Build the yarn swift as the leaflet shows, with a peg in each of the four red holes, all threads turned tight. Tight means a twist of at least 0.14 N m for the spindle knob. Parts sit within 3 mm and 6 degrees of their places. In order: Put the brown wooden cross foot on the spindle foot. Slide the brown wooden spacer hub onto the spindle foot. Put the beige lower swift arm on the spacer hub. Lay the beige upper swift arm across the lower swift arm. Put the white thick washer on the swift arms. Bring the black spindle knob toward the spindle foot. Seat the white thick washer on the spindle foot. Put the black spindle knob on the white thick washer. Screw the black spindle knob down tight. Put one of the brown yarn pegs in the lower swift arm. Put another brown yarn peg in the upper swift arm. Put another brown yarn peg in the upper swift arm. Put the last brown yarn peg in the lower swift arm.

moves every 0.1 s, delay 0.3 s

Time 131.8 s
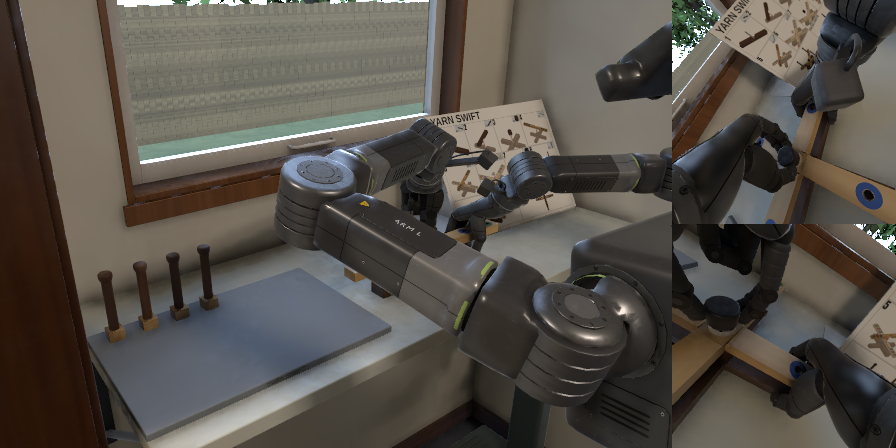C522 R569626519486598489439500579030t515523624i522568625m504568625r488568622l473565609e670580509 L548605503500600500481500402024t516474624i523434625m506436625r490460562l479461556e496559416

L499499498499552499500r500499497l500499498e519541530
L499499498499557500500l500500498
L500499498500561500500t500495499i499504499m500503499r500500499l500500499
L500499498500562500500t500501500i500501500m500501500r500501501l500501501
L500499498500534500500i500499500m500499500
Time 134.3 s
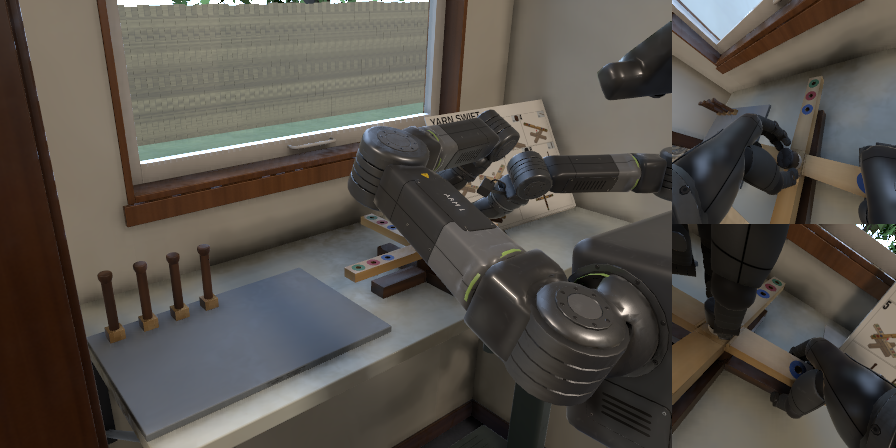C522 R569626519486598489439500579030t515523624i522568625m504569625r488568622l473565609e670579509 L547605503500600500599500489034t515478624i524429625m507429625r490459566l479461559e521555436

L499498498500494500500i500504500m500504500
Li500504500m500504500
Li500504500m500504500
Li500505500m500499500
Lt500497500i500501500m500501500
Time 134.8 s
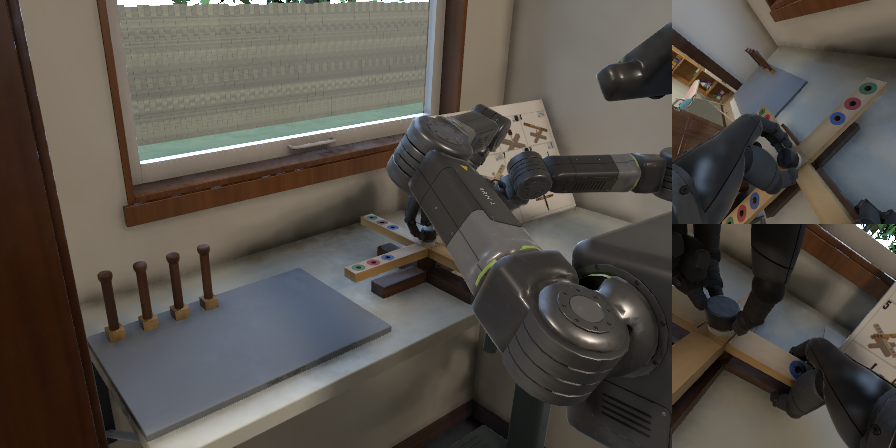C522 R569626519486598489439500579030t515523624i522568625m504569625r488568622l473565609e670579509 L547605502500600500592500539029t515478624i524435625m507434625r490459566l479461559e536553442

L501500499500511500500t501492499i499503499m499503499r500500498l500500499
Rt503534488i498479492r500495498 L501500499500533500500t501486498i499505498m499506498r500500497l501500497e476498490
L500499499500551500500t500491498i499504498e463491480
L500499498500560500500i499505498m500505498r500500497e458483471
L500498498500561500500t499491498i499506498m500505498r500500497l501500498
L500499498500562500500t499489498m500506498l500500498
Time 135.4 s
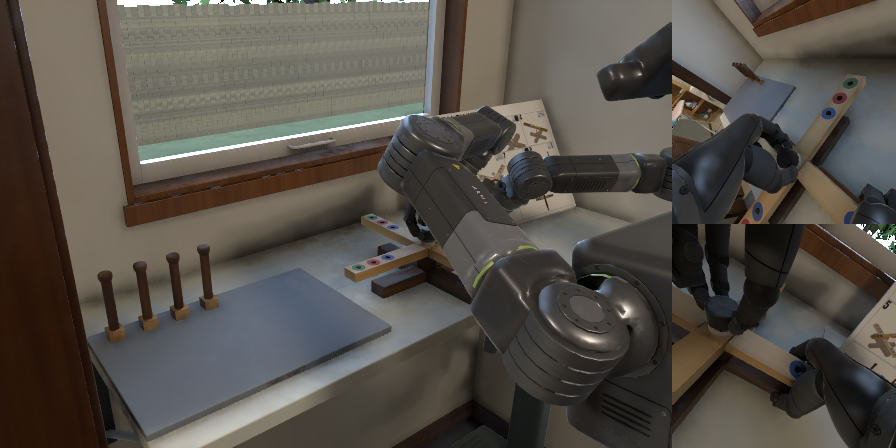C522 R569626519486598489439500579030t515523624i521568625m504568625r488568622l473565609e670579509 L548606503500600500599500513024t516475624i524436625m506435625r490459564l479461558e532552441

L499498498500562499500t499488497r500500497l500500498
L499499498500561499500l500500498
L499499498501560499500r499500497l500499498
L499499498501558499500
L498499498501554499500t498490497i499507498r500499498l500499498e474525480
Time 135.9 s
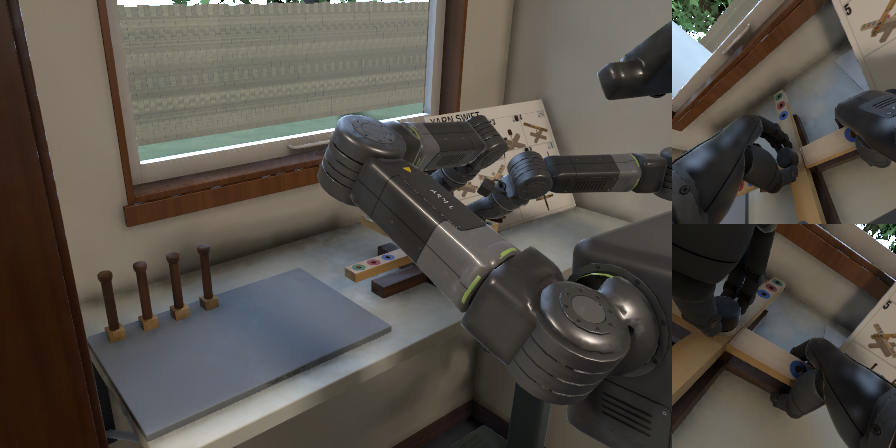C522 R569626519486598489439500579030t515523624i520568625m504568625r487568621l473565609e670579508 L548606503500600499562499421024t516475624i524436625m506436625r491460560l479461555e511549427

L498499498500552499500
L498499498500550499500
L498498499500549499500t497490498r499499499l500499499
L498498499500548499500e503541515
L498499499500550499500e513541525
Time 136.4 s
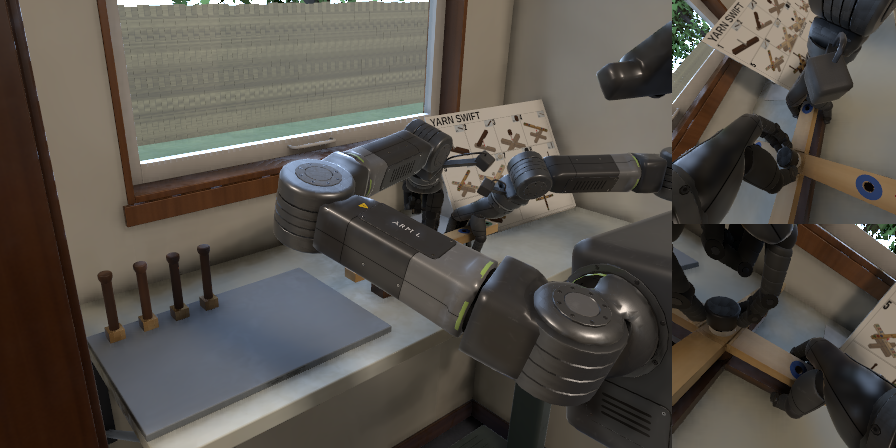C522 R569626518486598489439500579030t515523624i520568625m504568625r487568621l473565609e670579508 L548606502499600500473500404024t516474624i524436625m506435625r490459557l479459552e496560415

L498499499499554500500m500507497r500499499
L498499499499558500500t499493498i499505499m500505498
L499499498499561500500t500498500i500502500m500502500
L500499498499552499500t500501500i500499500m500499500r500501500
L500499498499512499500t500502500i500499500m500499500
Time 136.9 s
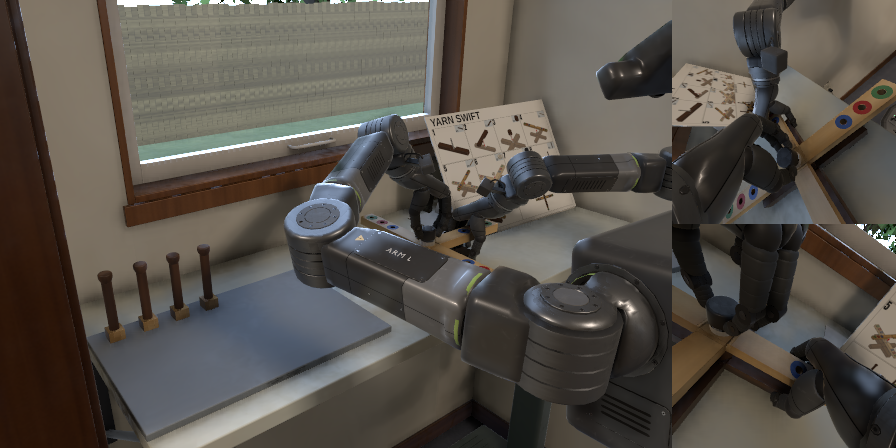C522 R569626519486598489439500579030t515523624i520568625m504568625r487568621l473565609e670579508 L548606503499600501413500450024t515474624i524436625m506435625r490458556l478458551e499576423

L499499498499470500500t499502500i500498500m500498500e476502480
L497499497499444500500t499502500i500497500m500497500
L498499497499439500500t500506500i500492500m500493500r500500502l500501501
L500499499500442499500t500504500i499491499m500494499r500499504l500501504e472489467
L501499499501445499500i499492499m500495499r500501505l500501503
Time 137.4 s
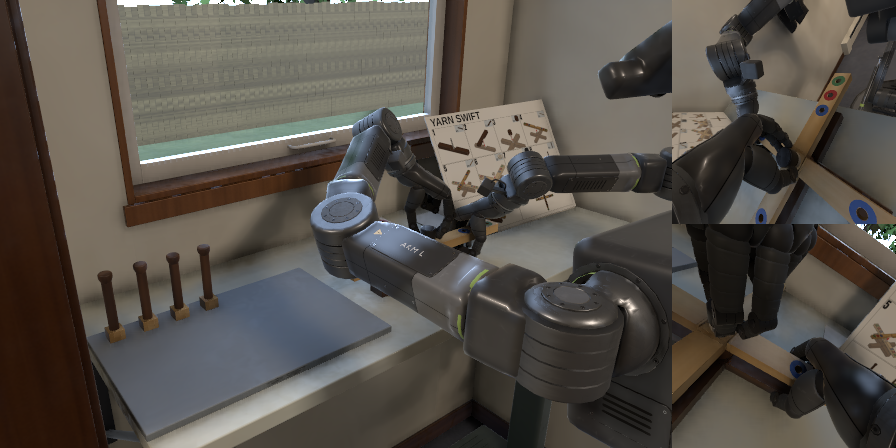C522 R569626519486598489439500579030t515523624i520568625m504568625r487568621l473565609e670579508 L548606503499600500402499481029t515477624i524434625m506431626r490459556l478458551e507578431

L501499499501447499500i499497500m500498500l501501505
L501499499500449499500i500501500m500501500r500500502
L501498499500448499500r500500502l500500503e506484505
L501499499500445500500i500501500r500500502l500500502
L501499499500442500500r500500502l500500502
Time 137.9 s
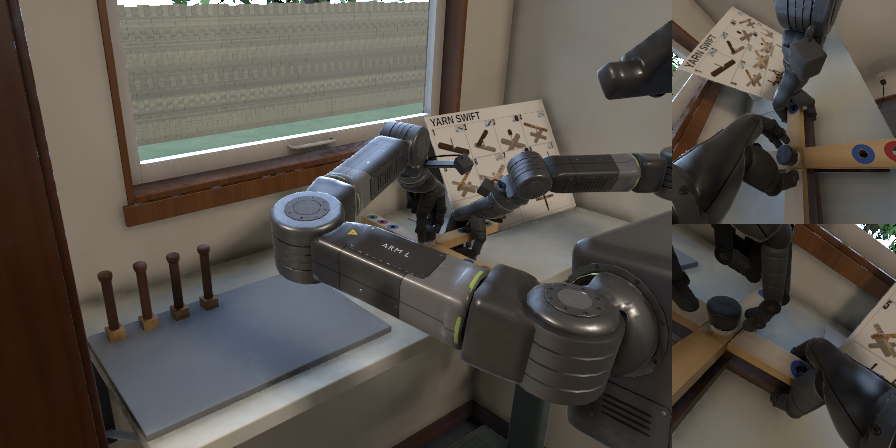C522 R569626519486598489439500579030t515523624i520568625m504568625r487568621l473565609e670579508 L547606502499600500458500409042t515481624i524424625m506424625r490459561l478460556e494572417

L501498500500440500500r500500502
L501499499500439500500r500500502e538480533
Rt502534488r501497499 L500499499500437501500l501501501
L500499498499437501500t500497500i500503500m500504500r500501501e550477533
Re499500500 L501500498498437501500t500496500i500504500m500505500e556470528
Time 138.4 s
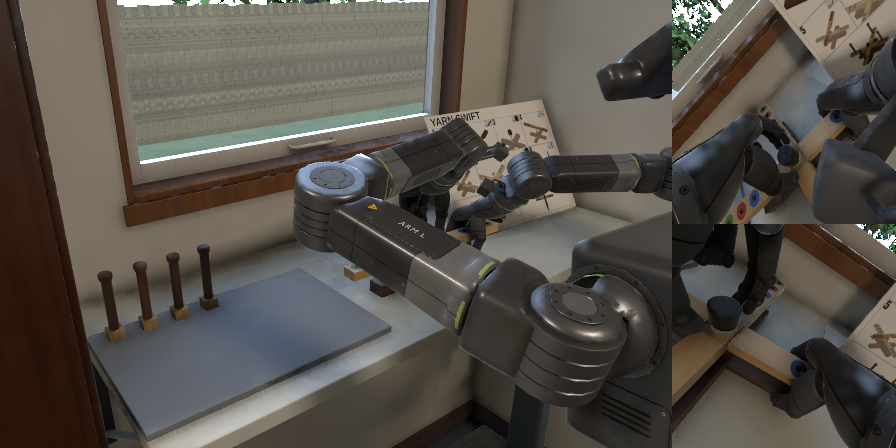C522 R569626519486598489439500579030t515523624i520568625m504568625r487568621l473565609e670579509 L548606502501600500549499413041t515481624i524425625m506426625r490459564l478460559e501563423

L500498499499438501500t500496500
L500497499500438501500t500496500i500504500m500505500e550499526
Re500499500 L500500497500452500500t500497500i500504500m500505500e539502518
L500499498500494500500t500497500m500505500
L499498498500535500500t500496500i500504500m500505500
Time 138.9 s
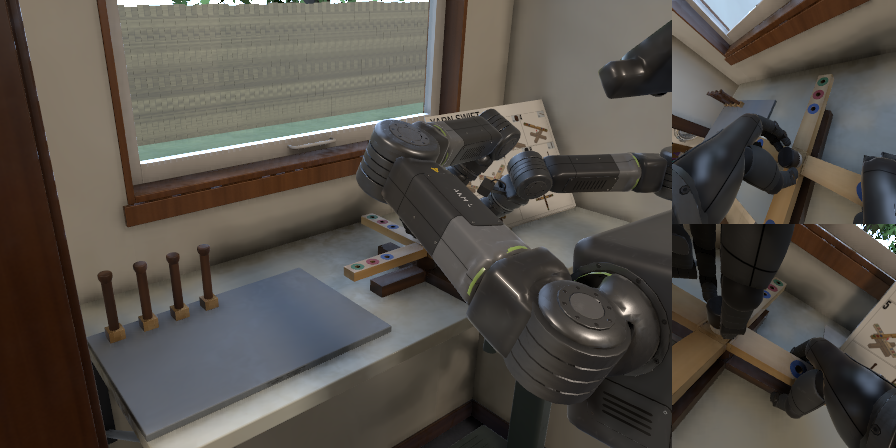C522 R569626519486598489439500579030t515523624i520568625m504568625r488568621l473565609e670579508 L548605503500600500600500499033t515477624i524429625m506430625r490460566l479461560e524553437

L499498498500557500500t500501500i500504500m501500500e461485474
L499499498500561500500m500499500
L500499498500563500500t499498499i500499500m500502499
L501499498500562499500t499491499i500502500m500505499r500500499l500500499
L501499498500562499500t500486498i499505499m500507498r500500497l500500497
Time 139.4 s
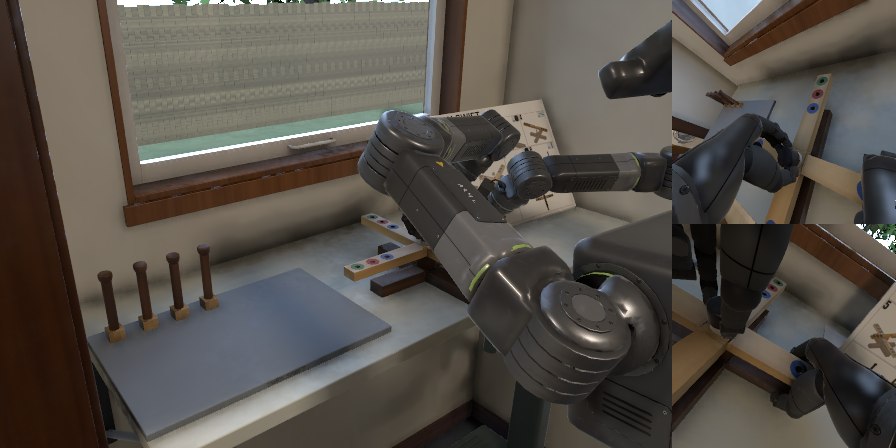C522 R569626519486598489439500579030t515523624i520568625m504568625r488568621l473565609e670579508 L547606503500600500597500477027t516477625i524434625m506435626r490460566l479461560e525550436

L501499498500561499500t500485497i499508498m500508497l501500497e459519469
L501499498501559500500t501487497r500500497
L501499498501556499500i499510498m499509497r500500497l501499497
L501499499501553499500
L500499499500550499500i499510497r500500497e488525494
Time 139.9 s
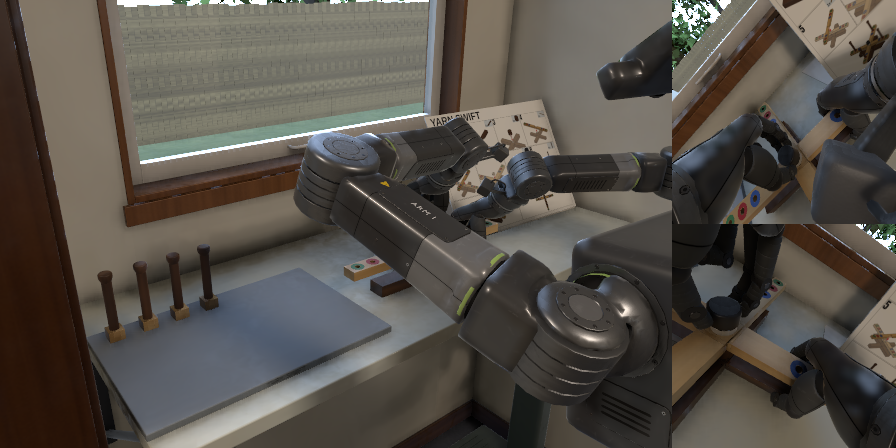C522 R569626519486598489439500579030t515523624i520568625m504568625r488568621l473565609e670579508 L547606502500600499530499405024t515473624i524433626m506436625r490460563l479461557e503553421

L500499498500550499500t501487496r500499497l500500498
L500499498500549499500e502539514
L500499498500550499500r500499498l500500498e511548524
L500499498499554499500
L500499498499559500500t501490498i499508498m500506498
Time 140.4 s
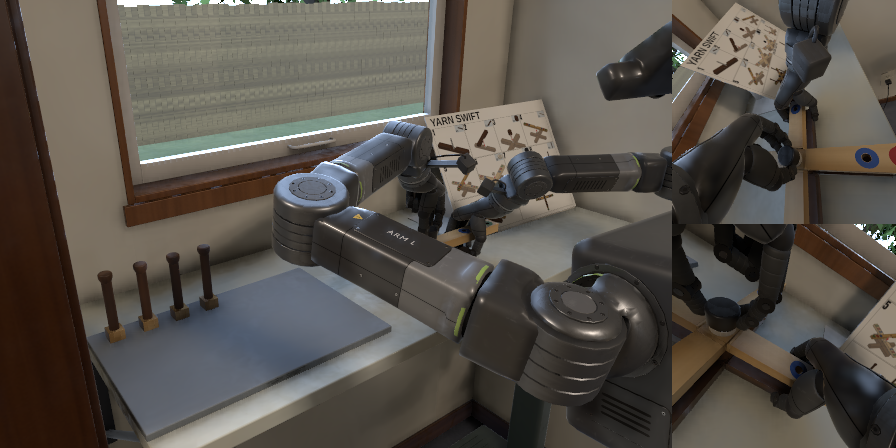C522 R569626519486598489439500579030t515523624i520568625m504568625r488568621l473565609e670579508 L547606503499600500446500416023t516473624i524433625m506437625r490460559l479460554e495565416

L500499498500562500500t500496499i500503499m500503499
L500499497500557500500t500501500i500499500m500499500r500500501l500500501
L500498497500521500500t500501500i500499500
L500498497500476501500t501502500i500499500m500499500
L498499497500447501500t501502500i500498500m500498500e457505462
